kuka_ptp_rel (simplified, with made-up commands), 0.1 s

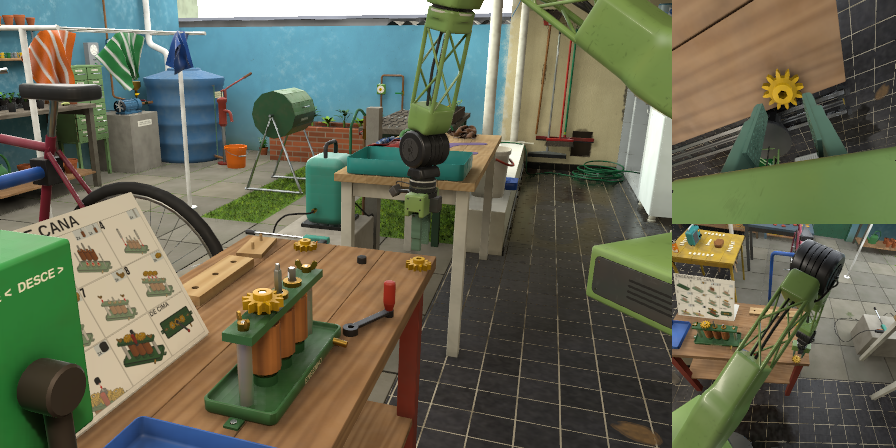R joints -12 52 116 0 12 -26, 759 147 56, 0 0 -100, 62 -78 0, 46. Torso joints 775. Base. Camera -402 888 524, 87 -39 -29, -41 -91 0

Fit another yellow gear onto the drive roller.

PTP_REL {A1 0.02, A2 0.33, A3 -0.15, A4 0.03, A5 -0.15, A6 -0.05}
